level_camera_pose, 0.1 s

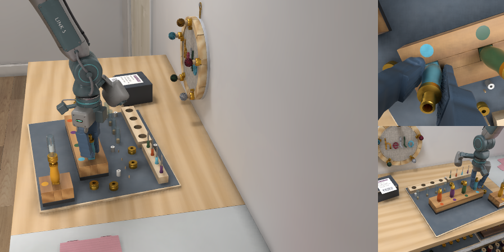R -240 745 1126, 1 100 1, 25 -1 97, 22. Base. Camera 822, 2 51 86, 100 -4 0
R440686531501600501525499597022 B500500500

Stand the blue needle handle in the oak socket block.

R440687532501600501525499597037
